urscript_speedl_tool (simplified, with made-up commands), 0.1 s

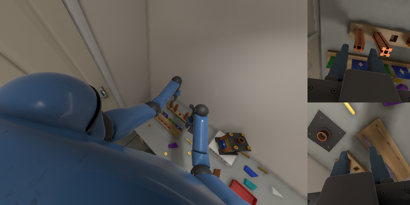R 268 731 285, 0 100 0, -96 0 -28, 39. L 178 764 562, 4 100 4, 69 0 -72, 37. Base. Camera 945, 0 83 56, 100 0 0

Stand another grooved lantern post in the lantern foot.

right: speedl(in_tool([0.000, 0.000, 0.000, 0.00, 0.00, 0.00]), a=5)
right: rq_move(149)
left: speedl(in_tool([-0.006, 0.001, 0.099, 0.00, 0.00, 0.00]), a=5)
left: rq_move(153)
set_base([0.000, 0.000, 0.00])
